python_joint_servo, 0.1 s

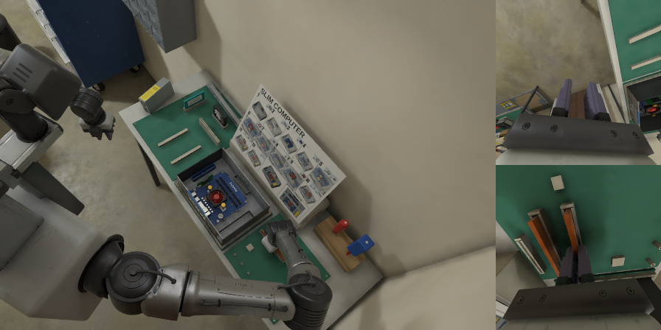R joints 75 69 -123 99 74 -46 -27, 382 -463 33, -1 -1 -100, -91 42 0, 5. L joints 98 51 -123 127 77 -65 -73, 391 230 202, 0 -1 -100, 50 -87 1, 24. Torso joints 466. Base. Camera 46 -431 1254, 42 15 -90, 47 -88 8
right.servo_j([1.309, 1.211, -2.144, 1.723, 1.283, -0.796, -0.477])
right.gripper.move(0.005)
left.servo_j([1.712, 0.895, -2.155, 2.216, 1.345, -1.135, -1.278])
left.gripper.move(0.024)
torso.move(0.466)
base.move(0.000, 0.000, 0.000)

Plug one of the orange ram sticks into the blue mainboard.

right.servo_j([1.315, 1.219, -2.142, 1.733, 1.285, -0.805, -0.477])
right.gripper.move(0.000)
left.servo_j([1.711, 0.895, -2.156, 2.216, 1.344, -1.135, -1.278])
base.move(0.000, 0.000, -0.001)
